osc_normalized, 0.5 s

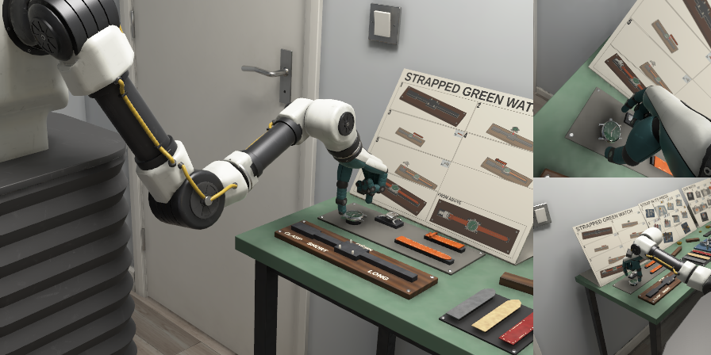R 550 -321 47, 0 1 -100, 99 -12 0, 43, tips 15 7 124, 15 86 125, 6 43 74, -10 40 66, -21 39 60. Base. Camera -595 -1066 631, 71 61 -37, 66 -75 2

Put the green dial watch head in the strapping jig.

[-0.006, -0.003, -0.068, -0.006, 0.001, 0.000, 0.26, 0.000, 0.030, 0.000, 0.005, -0.033, 0.001, 0.000, 0.000, 0.000, 0.000, 0.000, 0.000, 0.000, 0.000, 0.000, 0.000, 0.000, 0.000]
